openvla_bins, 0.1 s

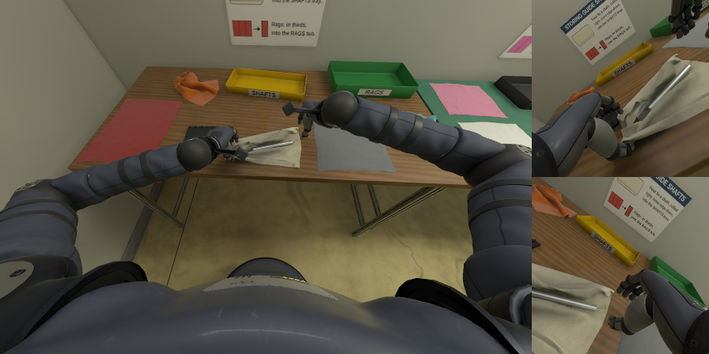R 123 -164 593, -9 38 92, 0 -92 39, 45, tips 15 17 125, 21 77 126, 4 77 126, -13 77 122, -28 80 109. L -113 -96 612, 12 27 95, -10 96 -26, 57, tips 15 -11 124, 21 -83 125, 4 -83 125, -13 -83 122, -27 -85 109. Base. Head 3 58. Camera 1352, 0 -53 -85

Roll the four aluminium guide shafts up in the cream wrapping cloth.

128 128 128 128 128 128 120 128 128 128 128 128 128 128 128 128 128 128 128 128 128 128 128 128 128 130 128 128 170 128 127 128 128 130 128 128 130 128 128 130 128 128 127 128 128 128 128 128 128
